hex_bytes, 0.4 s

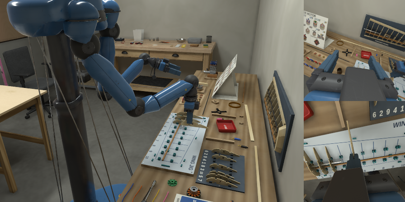R 193 637 1192, 0 100 -1, -33 -1 -95, 2. L 157 442 1495, 94 34 -6, -6 0 -100, 94. Base. Camera 752, -1 40 92, 100 2 0

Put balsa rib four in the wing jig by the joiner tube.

4E550987E800800800FFF800800800800800800000800800800
